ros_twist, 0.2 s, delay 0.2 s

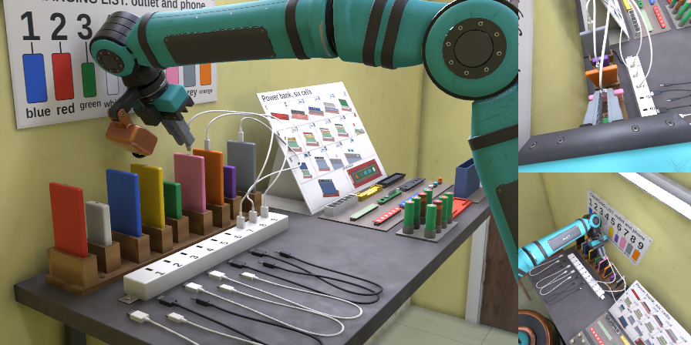R 803 139 201, 11 -60 -79, -98 -19 1, 11. Base. Camera -55 753 384, 71 -67 -23, -69 -73 -1

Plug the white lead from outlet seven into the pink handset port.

twist: {linear: {x: 0.004, y: 0.000, z: -0.017}, angular: {x: 0.00, y: 0.00, z: 0.00}}
gripper: {position: 0.000}
cmd_vel: {linear: {x: 0.000, y: 0.000}, angular: {z: 0.00}}
